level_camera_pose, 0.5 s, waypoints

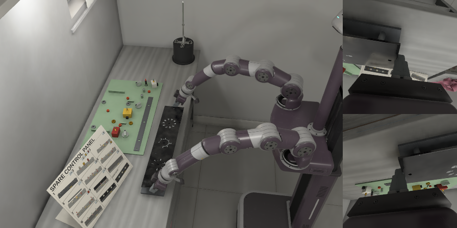R -24 1423 1555, -45 88 12, -21 2 -98, 0. L -134 1423 955, -48 88 8, -19 -2 -98, 0. Base. Camera 2309, -2 69 72, 100 3 0
R494856639455588512479502402000 L466856489452588508481498402000 B500500500

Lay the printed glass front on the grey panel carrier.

hold
